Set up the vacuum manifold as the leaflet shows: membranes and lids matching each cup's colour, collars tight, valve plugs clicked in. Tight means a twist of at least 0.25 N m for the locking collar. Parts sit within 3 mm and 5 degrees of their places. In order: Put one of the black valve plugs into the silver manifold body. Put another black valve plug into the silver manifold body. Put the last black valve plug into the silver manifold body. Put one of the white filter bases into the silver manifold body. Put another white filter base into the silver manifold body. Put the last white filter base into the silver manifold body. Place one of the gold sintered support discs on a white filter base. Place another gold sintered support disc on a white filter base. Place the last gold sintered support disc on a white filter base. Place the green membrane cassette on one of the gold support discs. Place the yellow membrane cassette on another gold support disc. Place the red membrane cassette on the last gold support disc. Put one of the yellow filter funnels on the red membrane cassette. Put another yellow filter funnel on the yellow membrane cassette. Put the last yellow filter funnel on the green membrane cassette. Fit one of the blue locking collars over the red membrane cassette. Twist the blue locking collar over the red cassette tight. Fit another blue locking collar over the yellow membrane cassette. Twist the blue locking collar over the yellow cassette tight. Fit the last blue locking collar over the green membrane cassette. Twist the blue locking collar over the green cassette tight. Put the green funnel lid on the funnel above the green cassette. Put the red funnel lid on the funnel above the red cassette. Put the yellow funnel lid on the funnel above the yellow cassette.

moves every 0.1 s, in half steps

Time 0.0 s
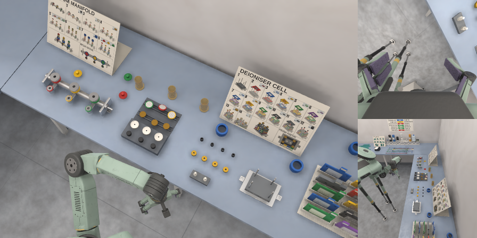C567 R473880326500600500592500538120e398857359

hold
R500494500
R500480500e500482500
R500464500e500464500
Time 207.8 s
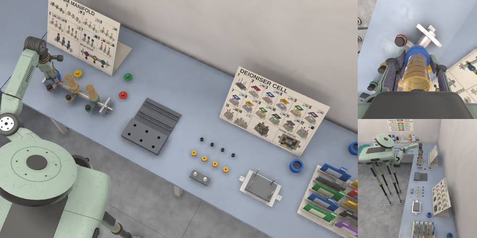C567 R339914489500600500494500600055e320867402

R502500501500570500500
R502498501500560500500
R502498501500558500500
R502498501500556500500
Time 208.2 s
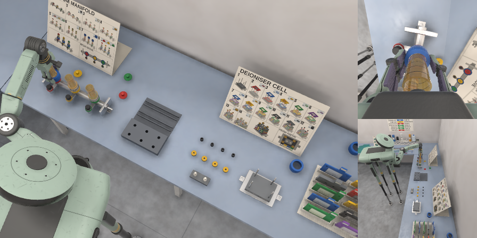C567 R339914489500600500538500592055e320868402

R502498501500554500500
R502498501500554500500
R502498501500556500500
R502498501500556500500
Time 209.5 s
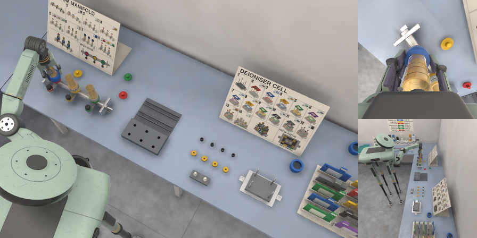C567 R339914489500600500590500543055e320870403

R501500498500494500516
hold
hold
hold
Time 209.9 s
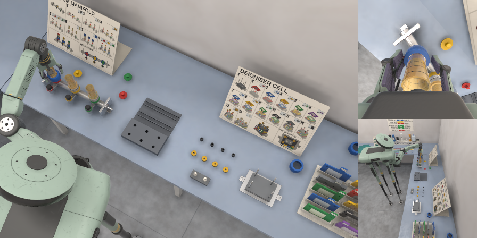C567 R339914489500600500589500545071e319870403

hold
hold
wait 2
R500488500
R500470500
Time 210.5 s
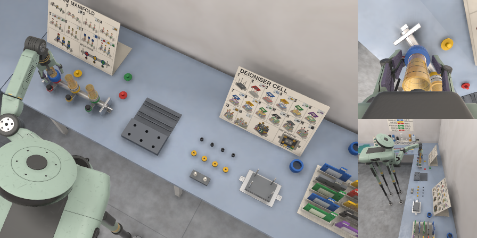C567 R339913489500600500589500545071e320869403

R500440500
R503418499e518446503
R512404496500492500500e525428501
R526408493500478500500e527434502
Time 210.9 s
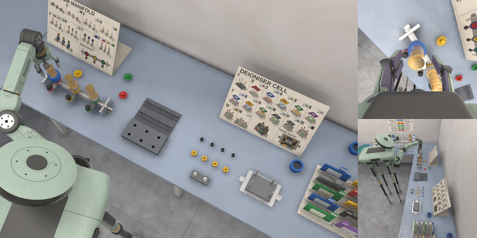C567 R340897489500600500588500547071e323859403

R558436484500450500500
R590470473500424500500
R607488468500412500500
R609494467500412500500e512482502
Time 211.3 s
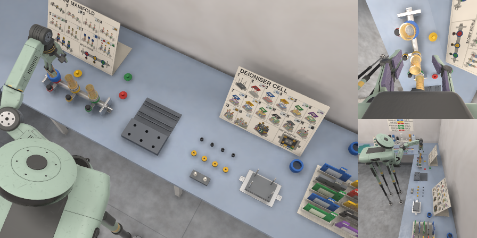C567 R357888484499600500556500583071e326850402

R609498467501412498500
R611500468499412497500
R609500467499416497500e527478515
R612500466499418497500e526498527
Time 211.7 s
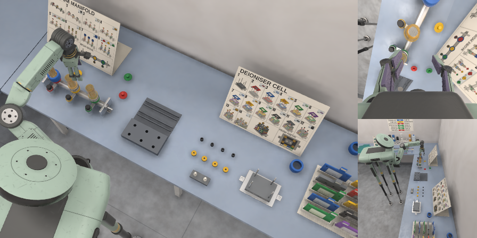C567 R380887477499600500495500600071e331845404

R607500467501422498500e526500527
R607502467500424500500e534502535
R609502467500426500500e539498537
R611502468499428497500e544504541
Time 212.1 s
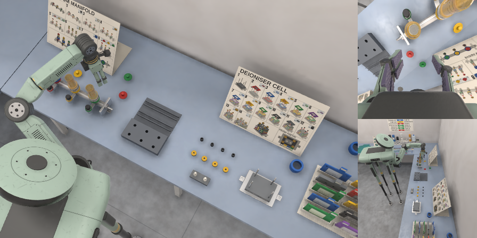C567 R404887470499600500442499581071e338845411

R607500468499432497500e549498538
R607502468501438498500e554506543
R604502470500446500500e558504540
R597504471500454500500e559514542
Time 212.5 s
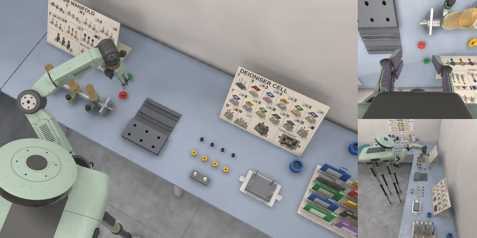C567 R426888464499600500412500548071e350845420

R582500476501468498500e552510533
R566500480501480498500
R544500487
R524500492500496500500
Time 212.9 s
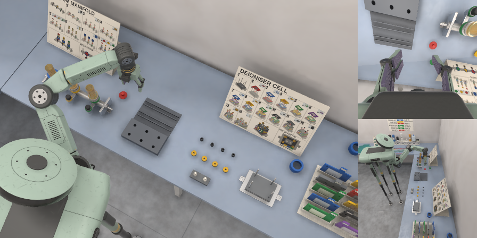C567 R441888459499600500405499532071e359846425

R511500498
R503500499
hold
R500500500
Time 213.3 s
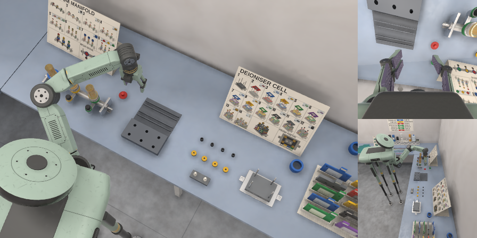C567 R442888459499600500405499531071e360845425

hold
B500499500
B501496499
B501492498
B501489497
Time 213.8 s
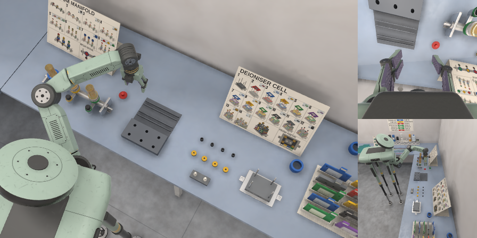C567 R444888459500600500405500532071e362845425

B501487497
B502484496
B503481496
B503478495
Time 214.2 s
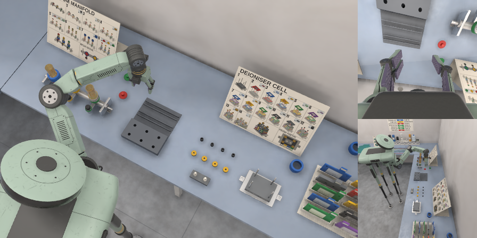C567 R452888457500600500406500533071e370845424

B503476494
B503473493
B504470493
B504468493
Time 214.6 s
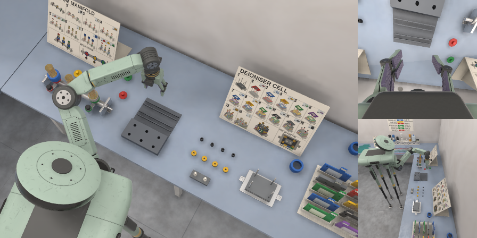C567 R467888454500600500406500535071e384845423

B504466492
B504465492
B505462491
B505461491
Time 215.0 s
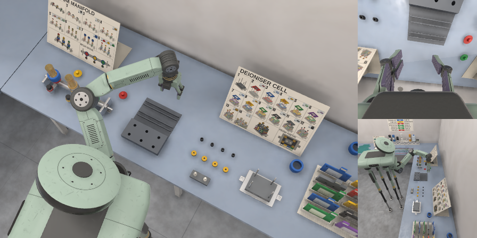C567 R486888450500600500407500537071e402845420

B505459490
B505458490
B506456489
B506455489
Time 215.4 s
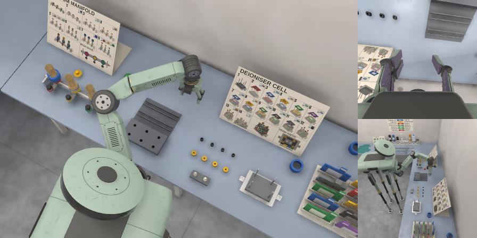C567 R508888444500600500408500540071e424845417

B505455489
B505453489
B506454489
B506453489
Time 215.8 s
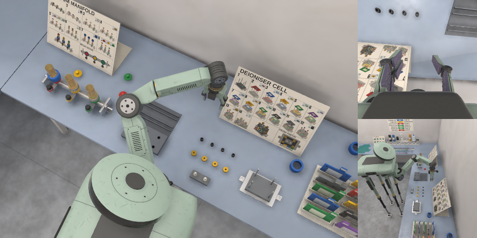C567 R533888436500600500410499543071e448845413

B506454489
B505454489
B505454489
B505455489
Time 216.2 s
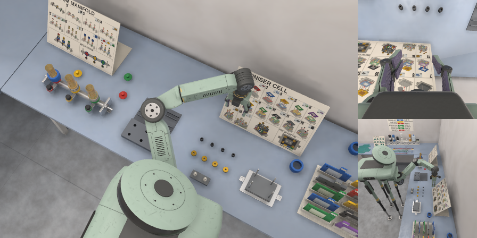C567 R557888428500600500411499546071e471845407

B506455490
B506457490
B505458490
B505459490
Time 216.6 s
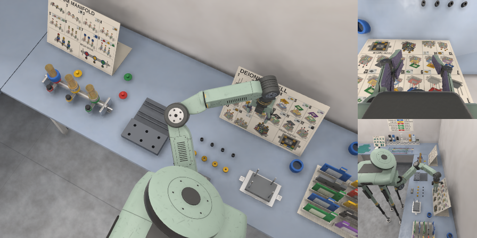C567 R580888420500600500412500548071e493845401

B505461491
B505463491
B504465491
B504466492
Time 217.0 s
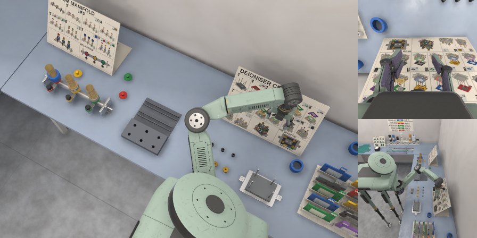C567 R599888412500600500414499551071e512845396

B504468493
B504470493
B503473493
B503476494
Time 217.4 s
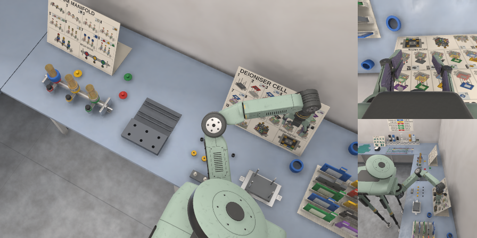C567 R614888405499600500415499553071e527845391

B503478495
B502482496
B502484496
B502487497
